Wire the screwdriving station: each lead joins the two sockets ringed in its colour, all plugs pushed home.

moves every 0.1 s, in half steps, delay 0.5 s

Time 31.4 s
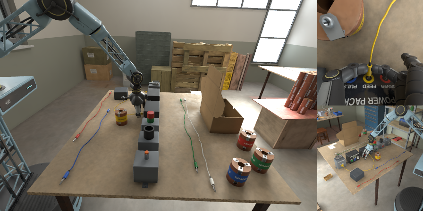C527 R475636476508599511492490599005t500484657i530594676m500512659r470595676e404482427

R502500499500500500500t500499500m500499500
R499500498m500499500
R496500498502496499500t500499500m500500499
R489502499502492496500t500499500
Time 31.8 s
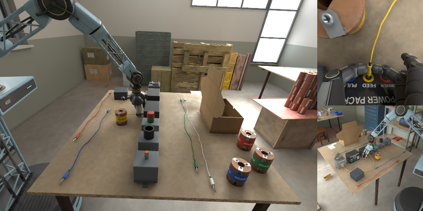C527 R476636476509599511491490599005t500484657i530594676m500512659r470595676e403481427

R482502500501490494500t500504499i500530481m500494497r500529482
R480500501499490496500t500511495i500525485m500481490r500524486
R484500500t500519490i500513492m500471481r500512493
Rt500518489i500493505m500472481r500494504
R496502501500500500500t500516491i500492505m500476484r500492506
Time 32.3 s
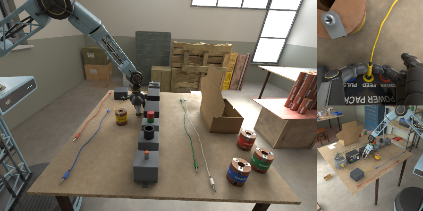C527 R475636476510599512489489599010t500482657i530594676m500515660r470595676e403481427

Rt500517490i500492505m500474481r500492505
Rt500519488i500492505m500471478r500492505
Rt500520487i500492505m500469476r500494504
Ri500492505r500494504
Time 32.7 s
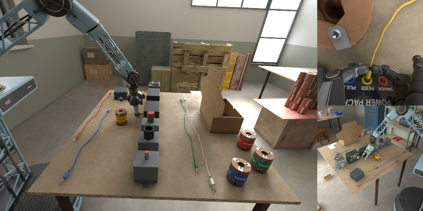C527 R472636476511599512484490598002t500485657i530614665m500511659r470614666e402479427

R498500501t500520487i500493504
R504500502i500495502r500499501
R510500502
R517498502i500498501r500502498
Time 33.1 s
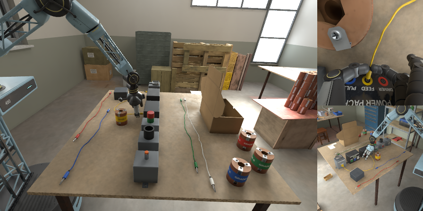C527 R472636476511599512485490598001t500486657i530604672m500510660r470605672e402479427

R523498502t500520487i500498501r500505497
R530498501
R530498501r500499500
R530498501m500468476r500501500
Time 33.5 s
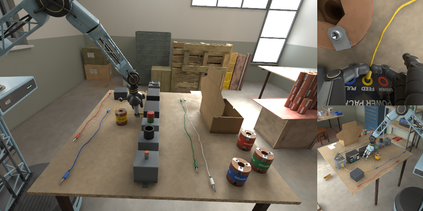C527 R472636476511599512485490598001t500486657i530596676m500510660r470603673e402479427

R531500500
R531498500r500498501
hold
hold
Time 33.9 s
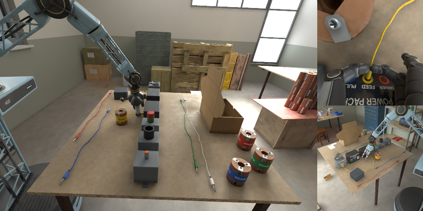C527 R475636476511599511485490598001t500486657i530595676m500511660r470607671e403481427

R513500500r500497502
R497500500
R494500499
R494500499500498500500m500469476r500499500
